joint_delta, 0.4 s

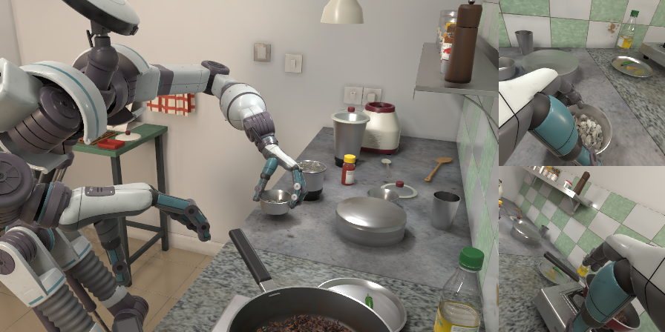R joints 60 141 -69 135 44 28 50, 402 -503 1136, 43 18 -88, 81 34 47, 119, tips 21 -14 152, 30 130 154, 6 130 155. L joints 103 66 -95 130 59 -32 73, 573 76 965, -16 -59 -79, -96 27 0, 84, tips 22 2 155, 30 -104 155, 6 -101 154. Torso joints 457. Base. Camera 596 -1102 1523, -8 93 -36, 100 10 1

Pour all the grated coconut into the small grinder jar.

R500500500500500500500500t500500500i500500500m500500500 L615515504462696425312486t500476502i499518498m500510498 B500500500
